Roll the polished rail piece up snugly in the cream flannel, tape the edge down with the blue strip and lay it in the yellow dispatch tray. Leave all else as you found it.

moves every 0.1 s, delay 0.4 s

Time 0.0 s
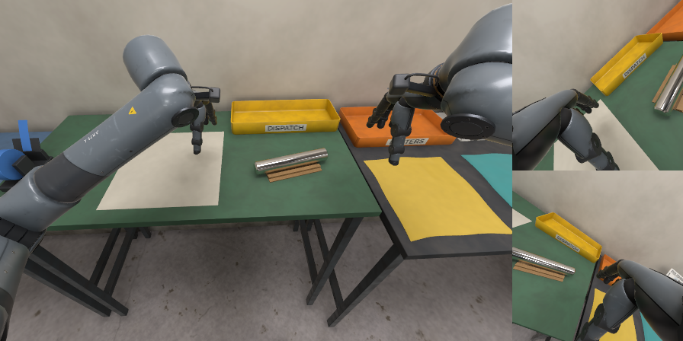C544 R563566346499600501509499600096t517487622i529606624m506607625r482607621e624530254 L466581367499600500492500400096t517513622i529394623m506393625r482393621e401577295

hold
R500498500 L500498500
R500493500e500493500 L500493500e500493500
R500486500e500485500 L500486500e500485500
R500480499e500480500 L500479500e500480500
R500475499e500479500 L500475499e501478501
R500474500e500478501 L500474499e501477502
R500476500e500478500 L500477500e500478501
R500479500e500479500 L500479500e500479500
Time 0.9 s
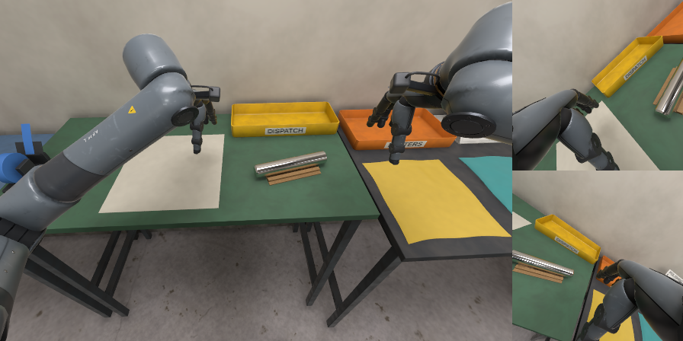C544 R563566346499600501509499600096t517487622i529606624m506607625r482607621e624530254 L466580367499600500492499400096t517513622i529394623m506393625r482393621e401577295

R500479500e500479500 L500478500e500479500
R500479500e500479500 L500478500e500479500
R500479500e500479500 L500480500e500479500
R500479500e500479500 L500480500e500479500
R499480500e500479500 L499480500e500480499
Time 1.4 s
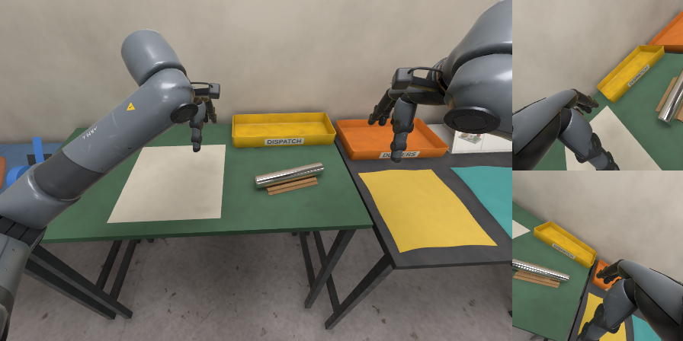C544 R563565346499600501509499600096t517487622i529606624m506607625r482607621e624531254 L466579367499600500492500400096t517513622i529394623m506393625r482393621e401578296

R499479500e500479500 L499479500e500479500
R500480499e500480500 L500480499e500480500
R500483499e500481499 L500483499e499481499
R500489500e501483499 L500489500e499485497
L500496500
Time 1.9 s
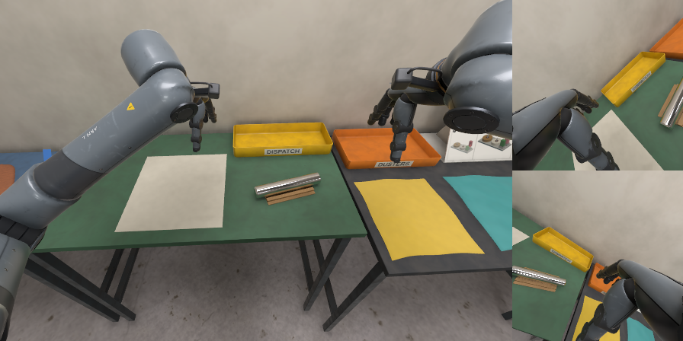C544 R563565346499600501509499600096t517487622i529606624m506607625r482607621e624530255 L466579367499600500492500400096t517513622i529394623m506393625r482393621e401577296

hold
R500500500
hold
hold
B500500501
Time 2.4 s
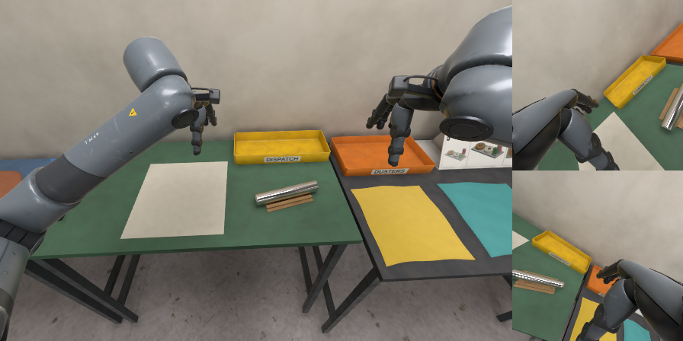C544 R563567346499600501509499600096t517487622i529606623m506607625r482607621e624531255 L466581367499600500492500400096t517513622i529394623m506393625r482393621e401578295

B498500508
B496500521
B494500537
R497499499 L497499499 B491500551
R496499500 B489499561
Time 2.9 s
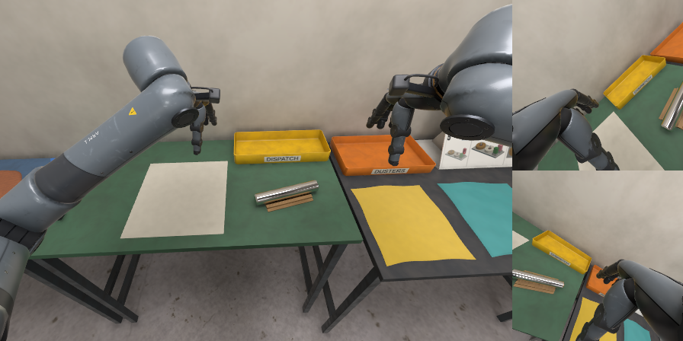C544 R563567346499600501509499600096t517487622i529606623m506607625r482607621e624531254 L466581367499600500492500400096t517513622i529394623m506393625r482393621e401578295

L497500499 B488499568
B487499573
B486499575
B486499574
L500499499 B487499570
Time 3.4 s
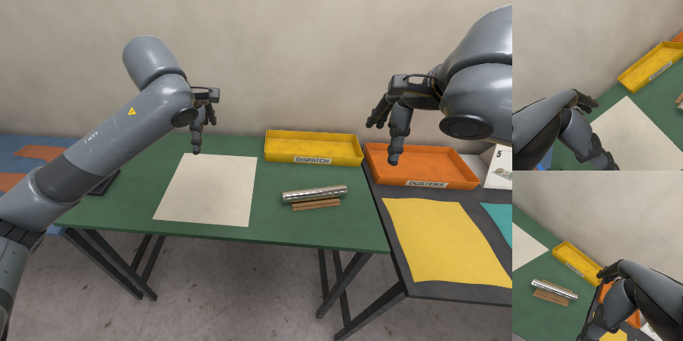C544 R563567346499600501509499600096t517487622i529606623m506607625r482607621e625531252 L466581367499600499492499400096t517513622i529394623m506393625r482393621e403577298

B488499563
B490499554
B492500543
L502500500 B495500530
R502500500 L503500501 B497500516
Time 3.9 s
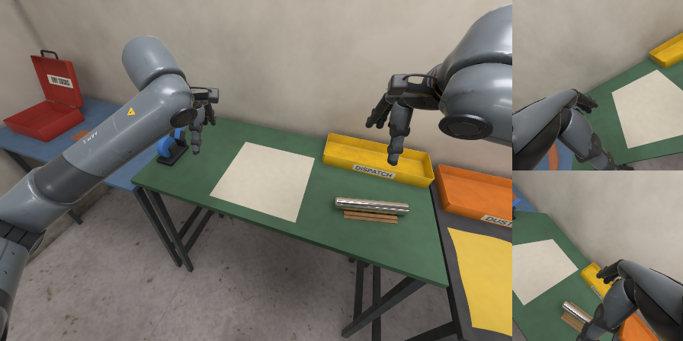C544 R563567346499600501509499600096t517487622i529606623m506607625r482607621e625531253 L466581367500600500492500400096t517513622i529394623m506393625r482393621e403578298

R503500500 L503500501
B500500500
B500500502
B499500504
B499500507
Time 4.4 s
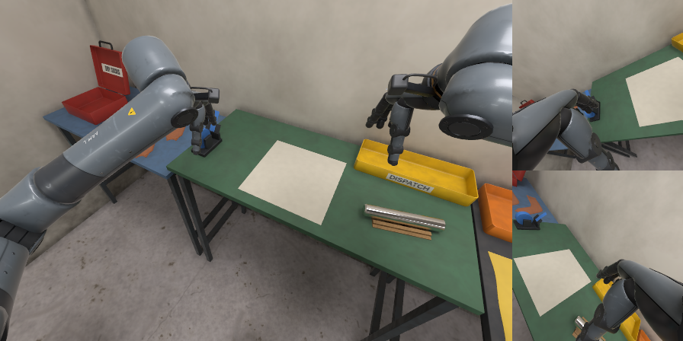C544 R563566346500600501509499600096t517487622i529606623m506607625r482607621e624531255 L466581367500600500492500400096t517513622i529394623m506393625r482393621e401578295

B498500509
B498500510
B498500511
B498500512
B498500513
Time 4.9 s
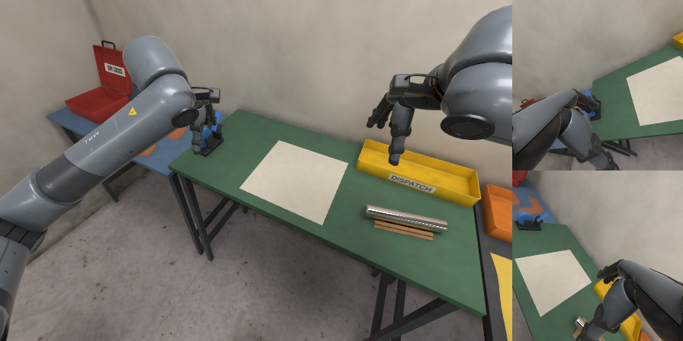C544 R563567346499600501509499600096t517487622i529606623m506607625r482607621e624531254 L466581367499600500492500400096t517513622i529394623m506393625r482393621e401578296

B498500513
B497500514
B497500516
B497500517
B497500517
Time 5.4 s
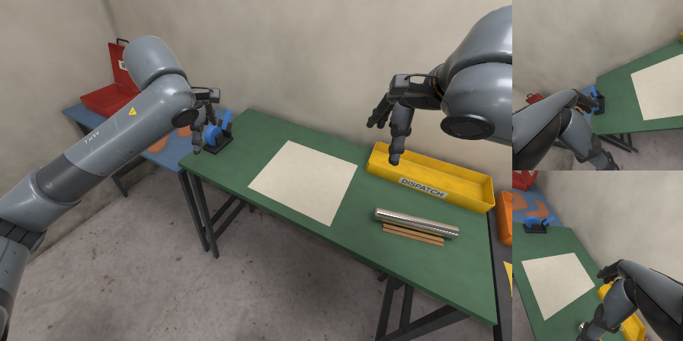C544 R563567346499600501509499600096t517487622i529606623m506607625r482607621e624531254 L466581367499600500492500400096t517513622i529394623m506393625r482393621e401578296

B497500517
B497500517
B497500518
B496500518
B496500518
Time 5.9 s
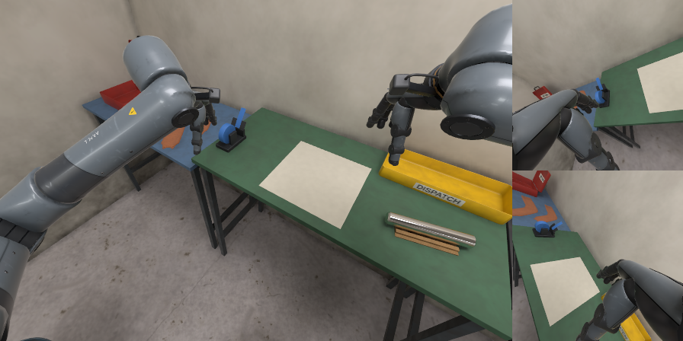C544 R563567346499600501509499600096t517487622i529606623m506607625r482607621e624531254 L466581367499600500492500400096t517513622i529394623m506393625r482393621e401578296

B497500517
B497500517
B497500517
B497500516
B497500515
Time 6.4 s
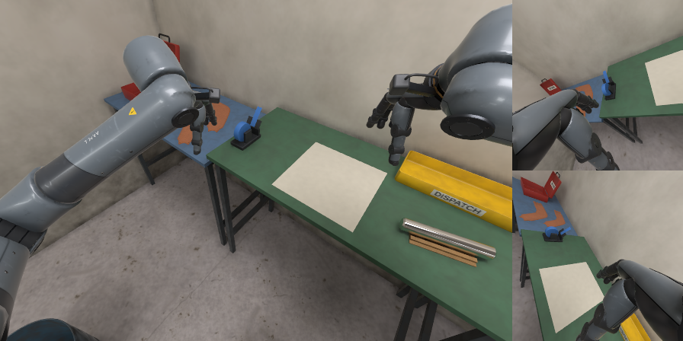C544 R563566346499600501509499600096t517487622i529606623m506607625r482607621e624531254 L466581367499600500492500400096t517513622i529394623m506393625r482393621e401578296

B497500514
B498500513
B498500512
B498500511
B498500510
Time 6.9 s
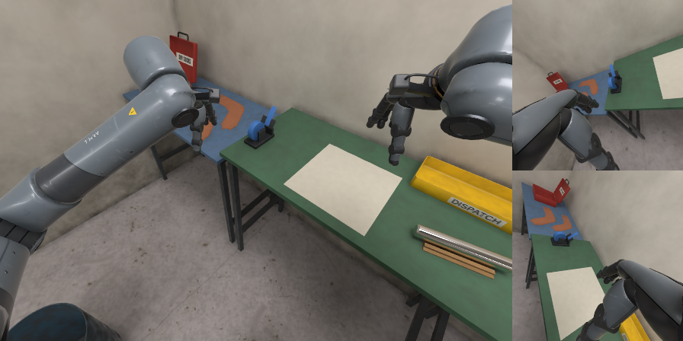C544 R563567346499600501509499600096t517487622i529606623m506607625r482607621e624531254 L466581367499600500492500400096t517513622i529394623m506393625r482393621e401578296

B498500509
B499500508
B499500506
B499500504
B499500502
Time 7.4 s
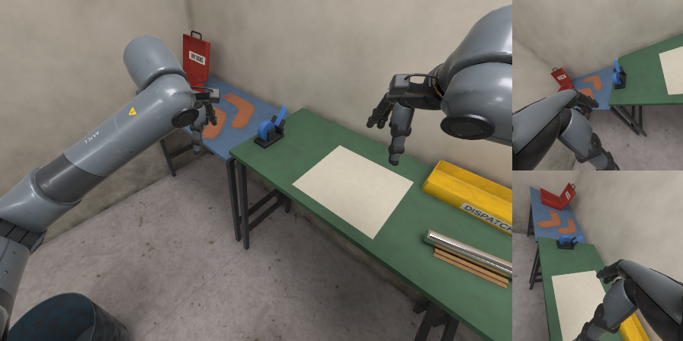C544 R563567346499600501509499600096t517487622i529606623m506607625r482607621e624531254 L466581367499600500492500400096t517513622i529394623m506393625r482393621e401578296

hold
hold
hold
hold
hold
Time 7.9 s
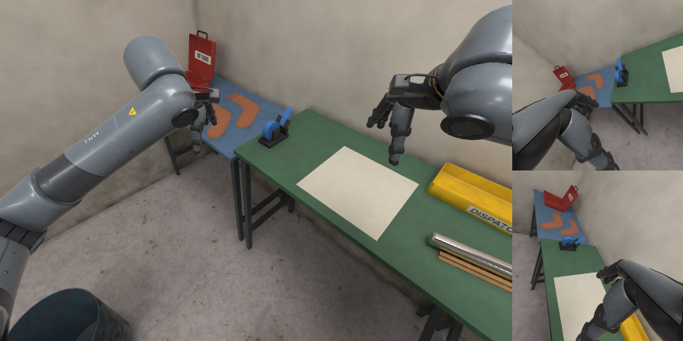C544 R563567346499600501509499600096t517487622i529606623m506607625r482607621e624531254 L466581367499600500492500400096t517513622i529394623m506393625r482393621e401578295

hold
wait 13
B505500503
B515500508
B527500515
B538501521
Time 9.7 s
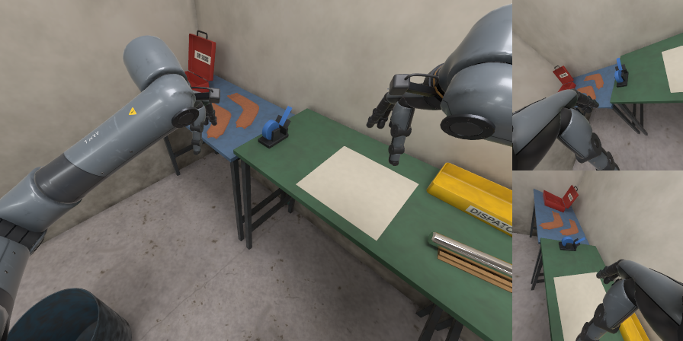C544 R563567346499600501509499600096t517487622i529606623m506607625r482607621e624531254 L466581367499600500492500400096t517513622i529394623m506393625r482393621e401578295

B548501527
L498502504 B555502531
B560502533
R498500501 B563502534
B565502534
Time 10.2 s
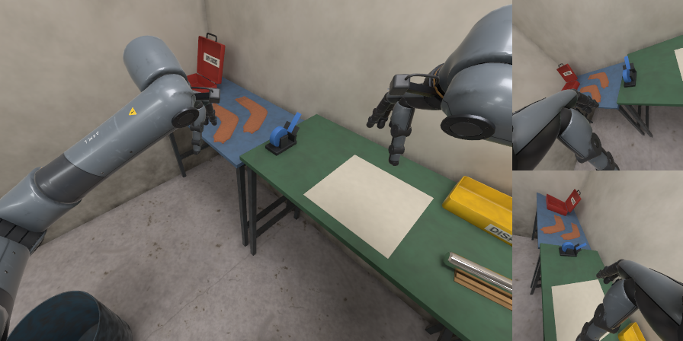C544 R563566346499600501509499600096t517487622i529606623m506607625r482607621e624531251 L466581367499600500492500400096t517513622i529394623m506393625r482393621e401578295

B564502534
B561502533
B554502529
B546501525
B537501518
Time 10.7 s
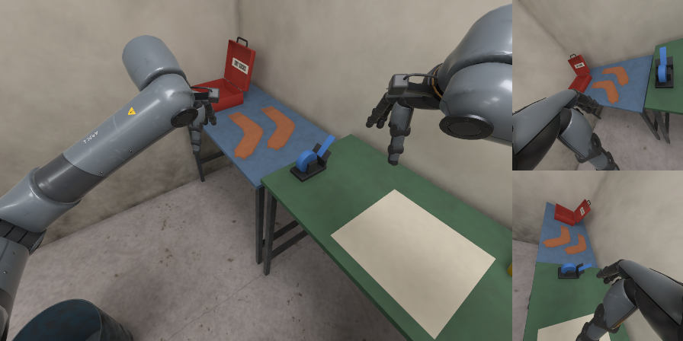C544 R563566346499600501509499600096t517487622i529606623m506607625r482607621e624531255 L466581367499600500492500400096t517513622i529394623m506393625r482393621e401578295

R501498495 L501498496 B526501513
B514500508
R501498496 B505500499
B500500491
B499500482
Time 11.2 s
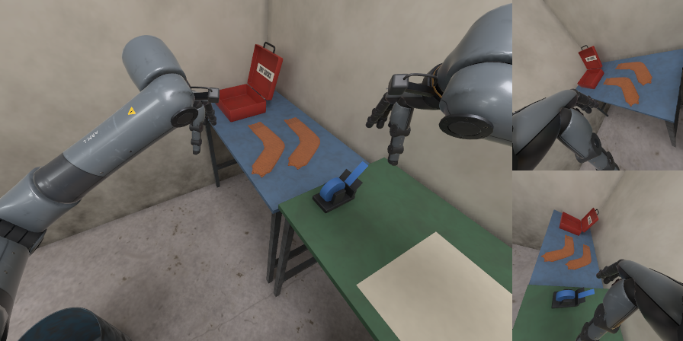C544 R563567346499600500509500600096t517487622i529606623m506607625r482607621e624531252 L466581367499600499492499400096t517513622i529394623m506393625r482393621e401577293

L501499499 B500500472
R502501501 B500500462
L502501502 B500500453
L502500500 B500500446
B500500439
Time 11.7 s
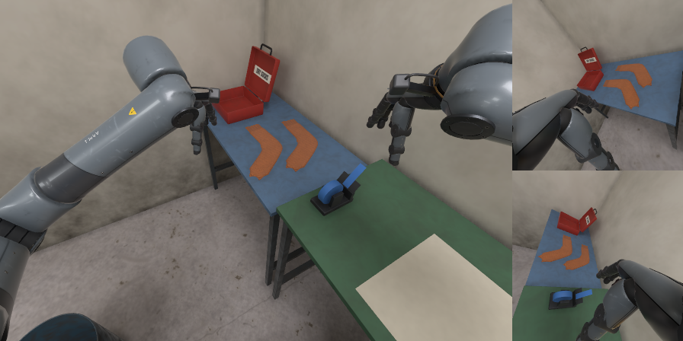C544 R563566346500600501509499600096t517487622i529606623m506607625r482607621e624531256 L466581367500600500492500400096t517513622i529394623m506393625r482393621e400578295

R501499498 L501499498 B500500433
B500500427
L501500500 B500500423
B500500420
L501500500 B500500418
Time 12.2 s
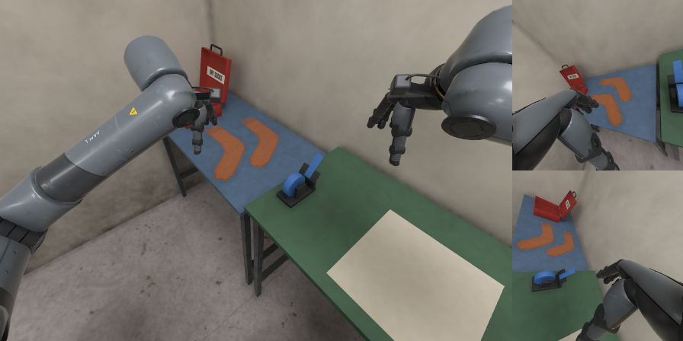C544 R564567346499600501509499600096t517487622i529606623m506607625r482607621e623531257 L467581367499600500492500400096t517513622i529394623m506393625r482393621e399578293

B500500419
B500500420
B500500422
B500500425
B500500430
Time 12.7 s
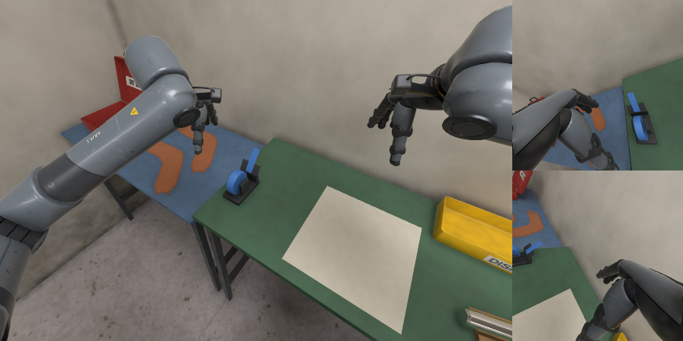C544 R564567346499600501509500600096t517487622i529606623m506607625r482607621e623530257 L467581367499600499492499400096t517513622i529394623m506393625r482393621e399578292

B500500436
B500500442
B500500451
L498500499 B500500460
R498500500 B500500469
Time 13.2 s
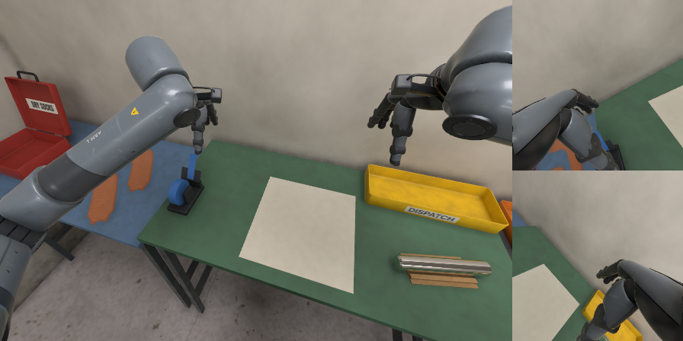C544 R564567346499600501509499600096t517487622i529606623m506607625r482607621e623530257 L467581367499600500492499400096t517513622i529394623m506393625r482393621e399577293

L498500500 B500500478
B500500488
R498500501 L498499500
hold
hold
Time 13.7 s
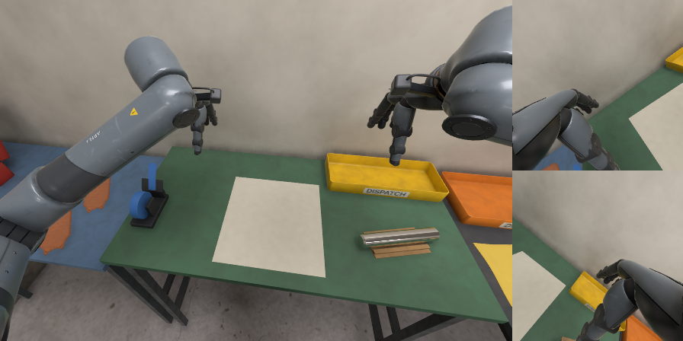C544 R564567346499600501509499600096t517487622i529606623m506607625r482607621e624530255 L467581367499600500492500400096t517513622i529394623m506393625r482393621e400578295

hold
hold
hold
R506510497500499500500t500502500i500499500m500499500r500498500
R512521495500497500500t500507502i500496501m500498500r500495500
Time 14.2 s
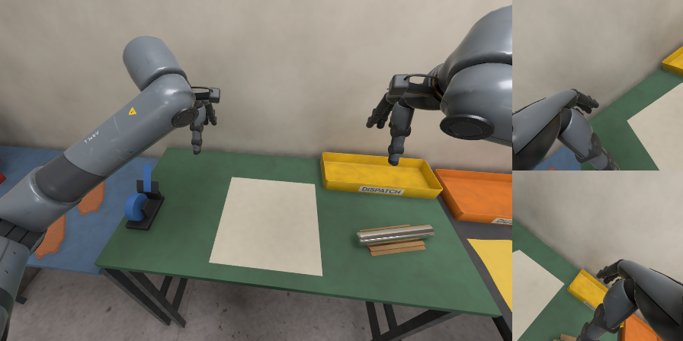C544 R563567346499600501509499600096t517487622i529606623m506607625r482607621e624531254 L466581367499600500492499400096t517513622i529394623m506393625r482393621e401577295

R518531493500496500500t500504501m500495500
R522537491500496500500t500505501i499495501m500498500r500498500
R524540490500496500500m500495500r500497500
R524540491500495500500t500505501m500499500r501494500
R523540491500495500500t500513502i500493501m500496500
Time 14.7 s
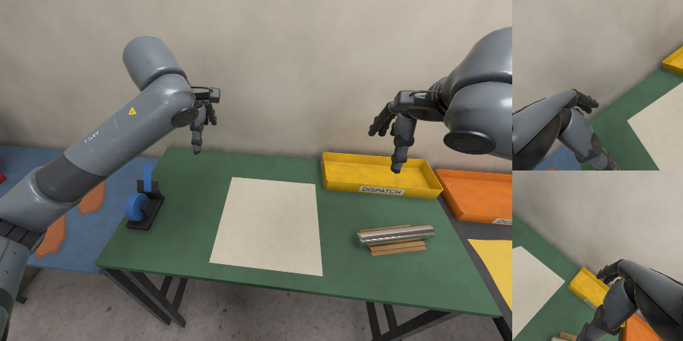C544 R567573345500600501506499600096t517491623i529603624m506606625r482603621e625531251 L466581367499600500492499400096t517513622i529394623m506393625r482393621e401577295

R523540491500495500500t500505500i500496500m500496500r500497500
R523540491500495500500i500496500m500495500r500496500
R523540491500496500500t500498499i500498499m500495500r500495500
R523540491500496500500t500502499i500497499m500495500
R523539492500495500500t500504500i500496500m500495500r500495500
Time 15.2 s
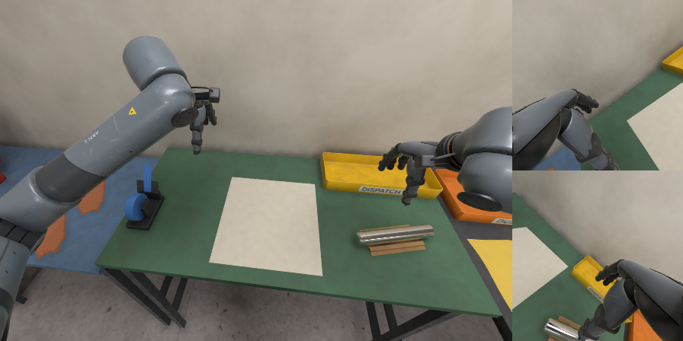C544 R579594340500600500497500600081t517501625i528596625m506601625r483597621e626530239 L466581367499600500492500400096t517513622i529394623m506393625r482393621e401578295

R520533493500496500500t500504500i500495500m500495500r500496500
R515525494500497500500m500495500
R508514496t500505500i500497500m500499500
Rt500513500i500493500m500497500
Rt500501500i500498500m500499500
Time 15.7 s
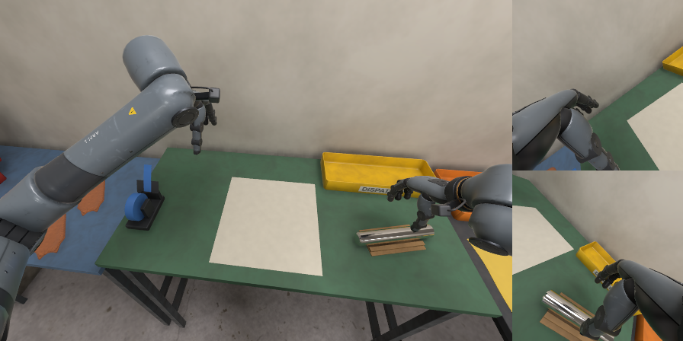C544 R592616336500600500488500599072t517503624i528591625m506593625r484590621e626531235 L466581367499600500492500400096t517513622i529394623m506393625r482393621e401578295

Rt500497500i500501500m500498500
R500500500
hold
R500505500t500501500i500498500r500498500
R500513500t500507500i500495500m500498500
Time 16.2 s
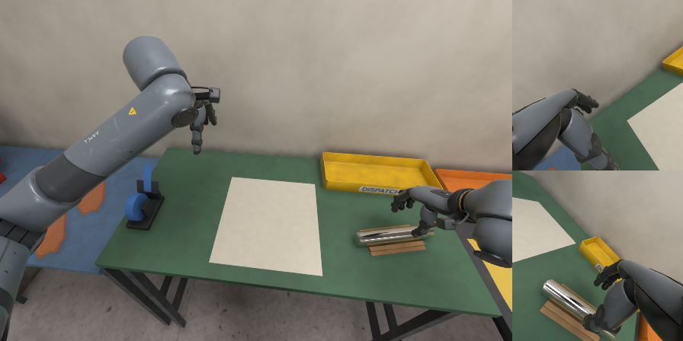C544 R595621335500600500486500599059t517511624i527584625m506589625r484589621e627532235 L466581367499600500492500400096t517513622i529394623m506393625r482393621e401578295

R500522500t500504500i500496500m500495500r500495500
R501528501t500507500i500496500m500497500
R501529501t500500499r500498500
R501525500i500499500m500499500r500496500
R500520500t500507500i500495500m500496500r500495500
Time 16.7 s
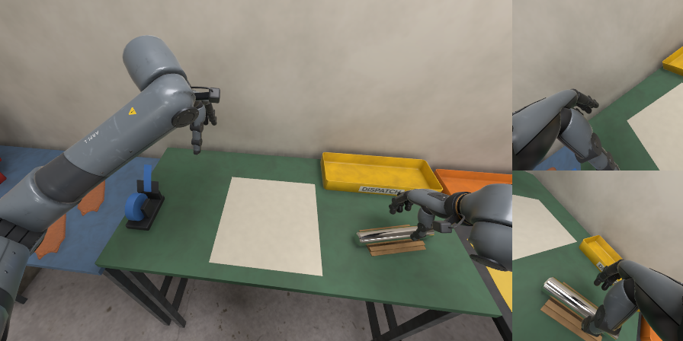C544 R595623335500600500486500599062t517508624i527585625m506588625r484587621e627533236 L466581367499600500492500400096t517513622i529394623m506393625r482393621e401577295

R500514500t500502500i500498500m500498500r500498500
R499509500t500505500i500495500m500495500r500495500
R500504500m500495500
R500502500t500504500i500499500m500495500r500495500
Rm500495500r500496500
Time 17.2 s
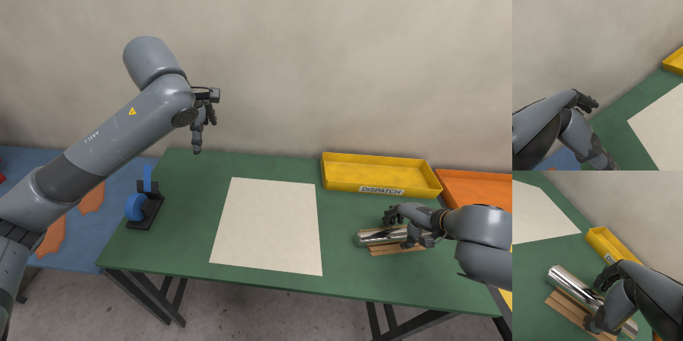C544 R595638335500600500486500599050t517514623i527580625m506583625r484580621e628542240 L466581367499600500492500400096t517513622i529394623m506393625r482393621e401578295

R500502499i500497500m500499500r500496500
R500504499t500510498i499492499m500497499
Rt501517496i499488498m500496498r500497499
Rt502523494i499486497m500494498r500496499
Rt502521494i499487497m500495499r500496499
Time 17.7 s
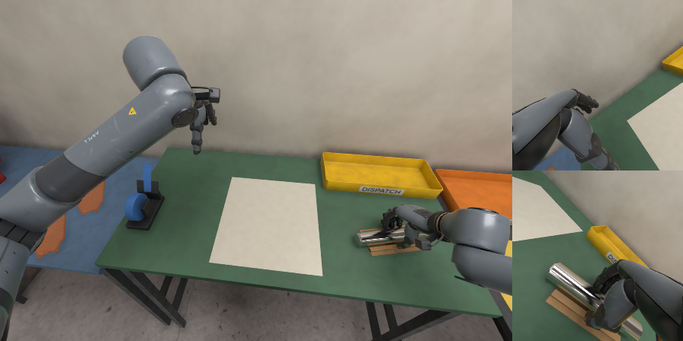C544 R595640335500600500486500599043t517518623i526578625m506577625r485576621e629544241 L466581367499600500492500400096t517513622i529394623m506393625r482393621e401578295

Rt502523494i499483497m500492499
Rm500492499
Rt502523493i499482496m500491498
Rt503524492m500491498
Rr500497500
hold
R501497499 L499502497
R501489499 L498505493
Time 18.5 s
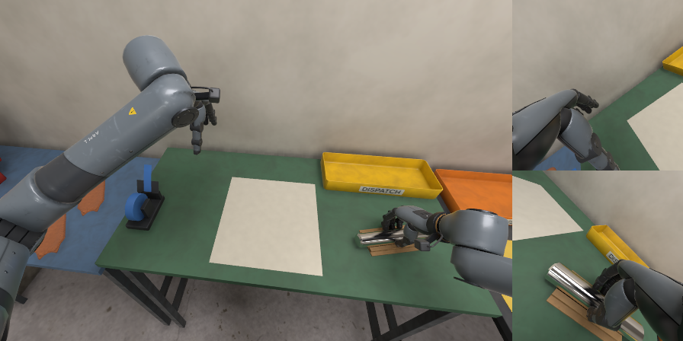C544 R595641335500600500486500599031t517525623i526573625m506573624r485572621e629545241 L466581367499600500492500400096t517513622i529394623m506393625r482393621e401577295

R497477500t503525492i499482495m500491498r500496499 L497507487
R491467501t502518494i499485496m500492498 L495510483
R481462503t500505500i500495500m500496500r500498500 L494512481
R472462504500501500500t500503500i500495500m500496500r500498500 L494513481
R473472504t498487507i500505504m500501503r500497501 L495510485
R486487502t498489506i500502503m500499503r500497501 L497505492
Rt499492505i500500502m500499502r500496501
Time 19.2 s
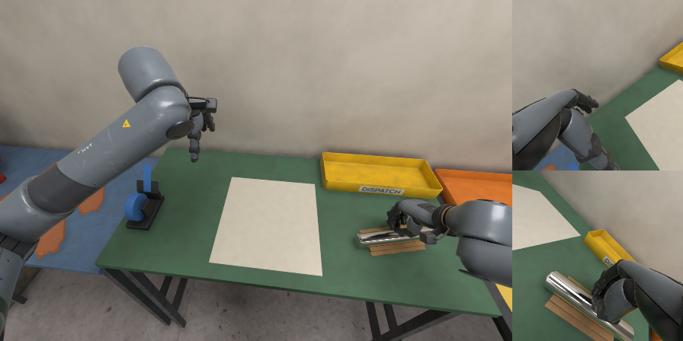C544 R593632335500600500486500599000t519546616i525558621m506564622r486568620e628539239 L465584362499600500492500400096t517513622i529394623m506393625r482393621e398580291

Rt499501501i500495500m500495500r500495500
R501500500t500504500i499493499m500494499r501494500 L501500500500500500500
Rt500505500i499494500m500494500r501494500
R500500500t500493500i501507500m500504500r500502500
R503502499
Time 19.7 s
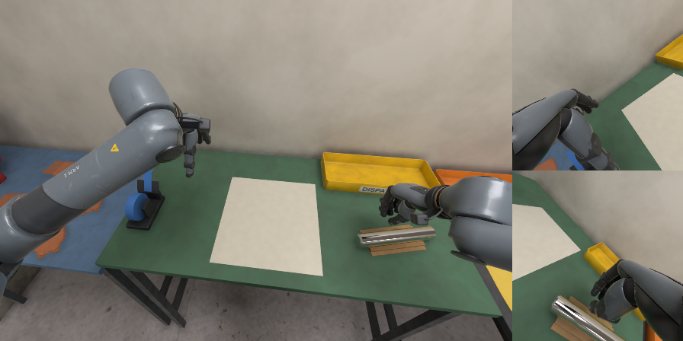C544 R584620336500600500487500599008t517536623i525560625m506562625r486565621e628536239 L463588356500600500492500400096t517513622i529394623m506393625r482393621e395582286

R507504499t500495500i501505500m500504500r500502500
R509504499t500493500i501506500m500506500r500505500
R510504499t500496500m500504500r500503500
R510505499t500493500i501507500m500507500r499507500
R510505499t500498500i500503500m500502500r500502500
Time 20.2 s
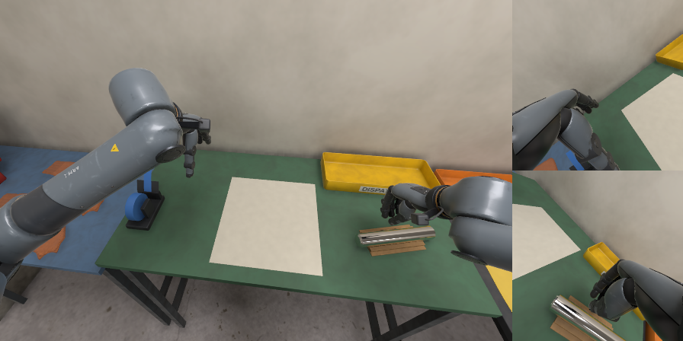C544 R585620336500600500487500599008t517535624i525559625m506560624r486561621e628536239 L463588356500600500492500400096t517513622i529394623m506393625r482393621e395582286

R510505498t500493500i501506500m500506500r499506500
R510505498500499500500t500496500i500503500m500503500r500503500
R509506499t500493500i501507500m500507500r499507500
R508506499t500497500i500502500m500502500r500502500
R506507499t500493500i501507500m500507500r499506500
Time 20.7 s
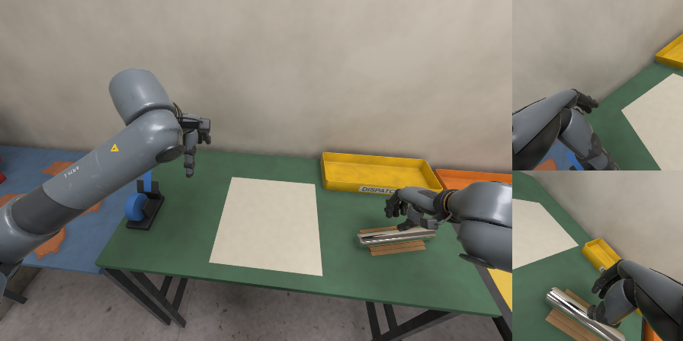C544 R590623336500600500487500599023t517527624i525567625m506567625r486567621e627535238 L463588356500600500492500400096t517513622i529394623m506393625r482393621e395582286

R505508499t500497500i500503500m500503500r500503500
R503510500t500493500i501507500m500507500r499507500
R502511500t500497500i500502500m500502500r500503500
R500512500t500494500i501506500m500506500r499506500
R500513500t500497500i500502500m500502500r500502500
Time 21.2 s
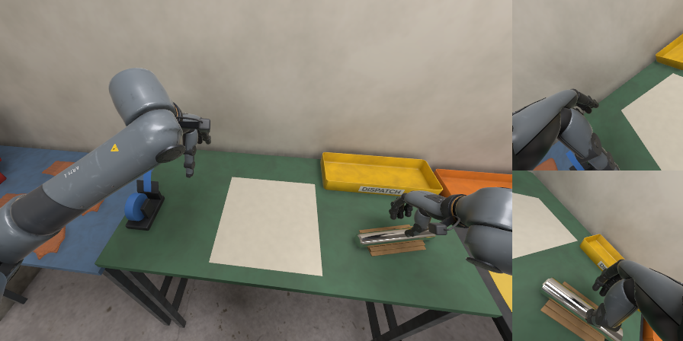C544 R595626335500600500486500599036t517521624i526573625m506573625r485573621e627535237 L463588356500600500492500400096t517513622i529394623m506393625r482393621e395582286

R500515500i500502500m500502500r500502500
R500516500t500502500i500498500m500498500r500498500
R500516500
R500513500t500504500i500496500m500496500r500496500
R500509500t501507499m500498499
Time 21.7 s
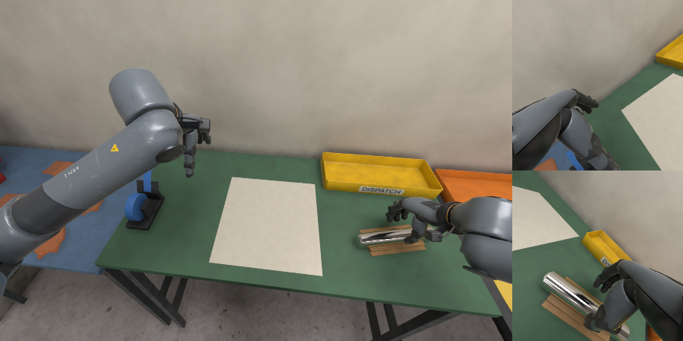C544 R596632335500600500486500599049t516514624i527580625m506580625r484580621e628539239 L463588356500600500492500400096t517513622i529394623m506393625r482393621e395582285

R500505500t500501500m500498500
R500503500t500504500i500496500m500498500
R500503500t500499501i500499500m500499501
hold
hold
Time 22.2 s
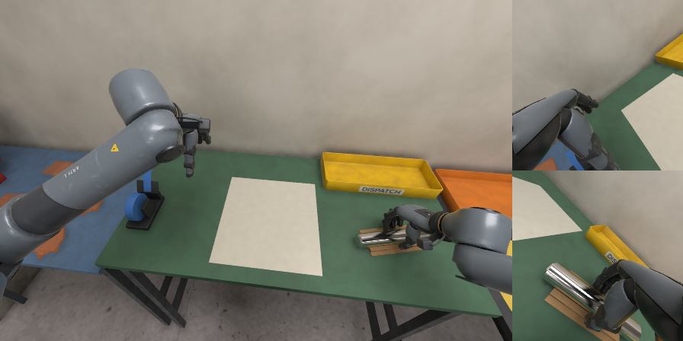C544 R596640335500600500486500599044t517517623i526577625m506577625r485578621e629544240 L463588356500600500492500400096t517513622i529394623m506393625r482393621e395582285

Rt500499500
hold
R500500499t500502500i500498500m500498500r500497500
R500501498
Rt500506500i499494500m500494500r500495500
R500501499t500506500i500499500m500499500r501494500
Rr501494500
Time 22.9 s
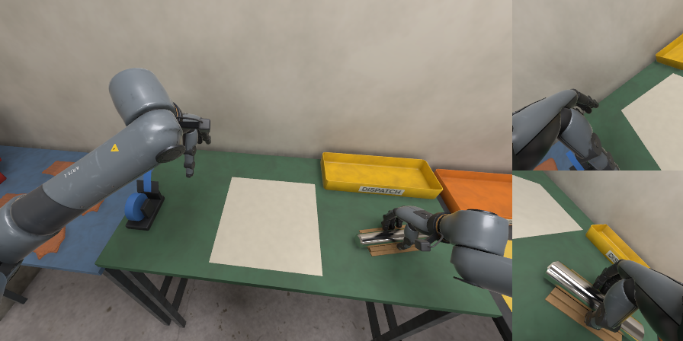C544 R596641335500600500486500599042t517517624i526576625m506576625r485577621e629545241 L463588356500600500492500400096t517513622i529394623m506393625r482393621e395582285

Rt500505499i500496499m500497499r500498499
Rt501516496i499489498m500493498r500496499
Rt502526492i499483496m500491497r500495498
Rt503529490i499482495m500491497
Rm500490497
hold
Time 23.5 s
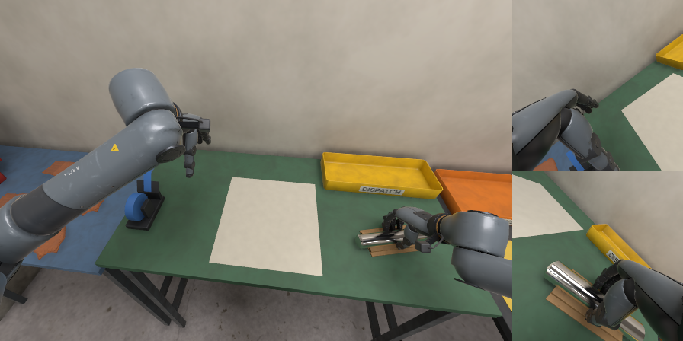C544 R596642335500600500486500599035t517522624i526573625m506573625r485572621e629545240 L463588356500600500492500400096t517513622i529394623m506393625r482393621e395582286

Rt503528491
hold
R500496500 L499501498t500496501i500504501m500505500r500505500
R500487500 L498503494t500490502i499510501m500511500r501511500
R497476500500500500500 L497505489t500490501i499511501m500512500r501512500
R491465501 L496506485t500488501i499512500m500512500r501512500
R482458502 L494507484t500489500i499512500m500512500r501512500
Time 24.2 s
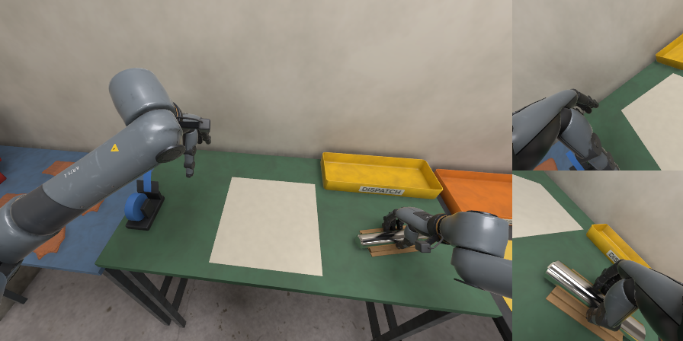C544 R596642335500600500486500599032t517523623i526572625m506572625r485572621e629545240 L463588356500600500492500400096t517513622i529394623m506393625r482393621e395582285

R474458503500501500500 L494509484t500488500i499512500m500512500r501512500
R467467504 L495510484t500489500i499512500m500512500r501512500
R461477506500502500500 L496510484t500490500i500505500m500505500r500505500
R458488506500504500500 L496510485t500497500i500504500m500505500r500505500e497510484
R457495506500504500500 L497511487t500497500i500502500e513531485
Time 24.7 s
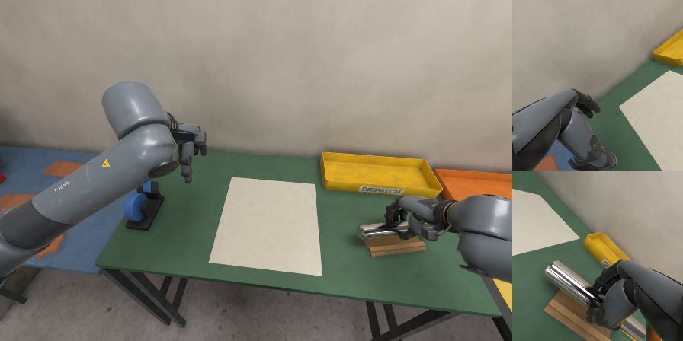C544 R592628335500600500486500599032t517523623i526572625m506572625r485572621e628538238 L461591350500600500492500400072t517498624i527410625m506409625r484410621e392584280

R455497507500504500500e499526531 L497512488t500501500i500501500m500501500e539559483
R452499507500504500500e495530537 L497514489t500492499i500505499m500502499e555566479
R450499507500505500500e491533541 L497515489t500498500i500501500m500501500e555553476
R449499506500505500500e485534544 L497515489t500494500i500503500m500502500e545537477
R449498507500505500500e479532545 L497514491t500502500i500498500m500500501e535525478
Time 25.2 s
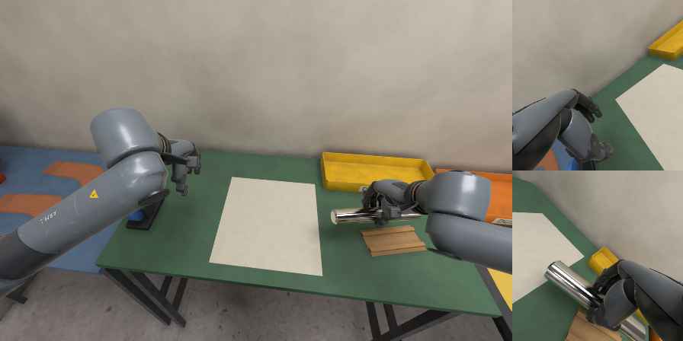C544 R572618338500600500492500600032t517523623i526572625m506572625r485572621e628542245 L460596342500600500492500400049t517487624i526421625m506421625r485421621e392591272

R448499507500505500500e474529546 L497515492500501501500e527517479
R448499507501504500500e469526545 L498516493i500498500m500499500e520512479
R450501506501504499500e466522541 L498517493e513508479
R453505505500504500500e463520537 L498517494e506505479
R459513505500503500500e465519529 L499517494499501500500e500502480
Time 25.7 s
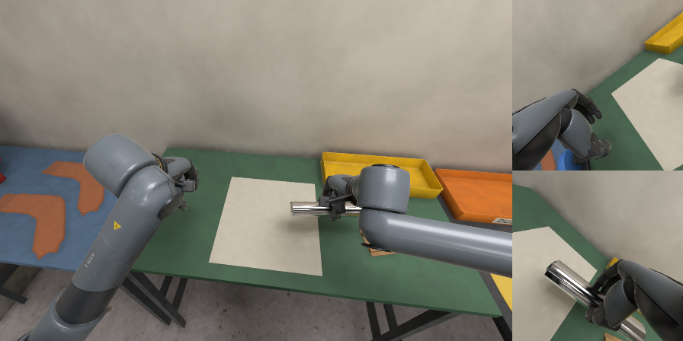C544 R547618341500600500500500600032t517523623i526572625m506572625r485572621e621560267 L458603336500600500492500400042t517482624i526424625m506423624r485422621e416616259

R464522505500502500500e468519521 L499518494
R471533504e473520513 L499518494
R478539502501501500500e478521506 L499518494
R485536501e484518502 L498518494
R491528500e490513500 L498517494
